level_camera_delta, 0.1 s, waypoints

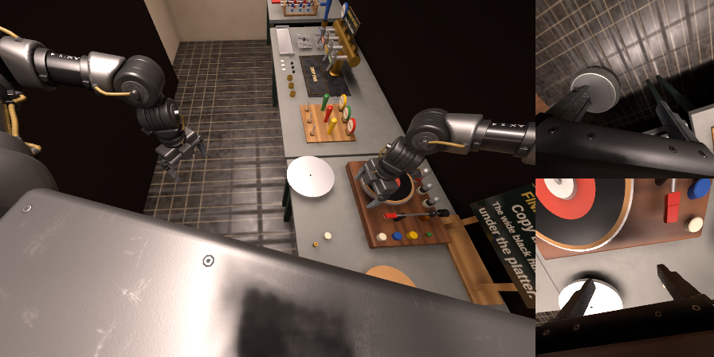R 338 611 294, -6 100 -1, 14 -1 -99, 103. L -254 536 353, 1 100 -2, 57 1 82, 110. Base. Camera 753, 0 87 49, 100 0 0

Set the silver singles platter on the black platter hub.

R482518530500515503507 L544519512501501500500 B501500500
